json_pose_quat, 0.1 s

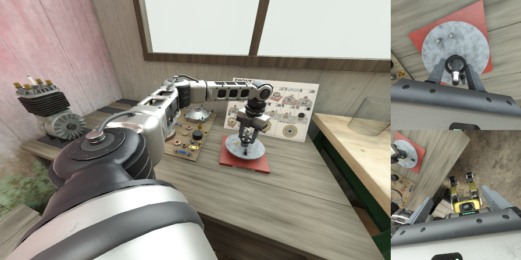R 341 25 488, 0 0 -100, 0 -100 0, 110. L 508 354 93, 0 0 -100, 20 -98 0, 47. Base. Head 60 35. Camera 85 76 446, 42 71 -57, 86 -51 0
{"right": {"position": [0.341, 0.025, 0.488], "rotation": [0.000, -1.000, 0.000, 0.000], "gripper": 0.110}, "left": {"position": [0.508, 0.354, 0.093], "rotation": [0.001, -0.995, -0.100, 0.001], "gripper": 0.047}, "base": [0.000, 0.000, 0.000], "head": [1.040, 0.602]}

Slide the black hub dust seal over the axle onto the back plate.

{"right": {"position": [0.340, 0.025, 0.488]}, "left": {"position": [0.508, 0.354, 0.084], "gripper": 0.037}, "head": [1.038, 0.601]}
